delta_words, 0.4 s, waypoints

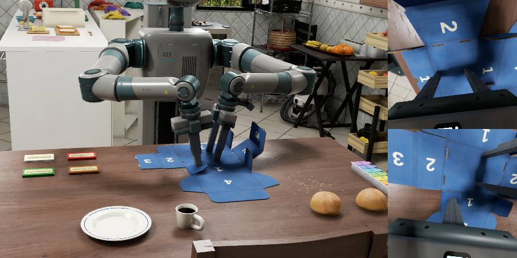R 46 642 1566, 18 98 5, 95 -19 26, 0. L 102 655 1694, -20 98 -6, 27 0 -96, 76. Base. Camera 672, 2 32 95, 100 -5 0

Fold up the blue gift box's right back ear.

R right 5 down 10 away 1 tipright 1 L down 17 tipaway 0 B500500500
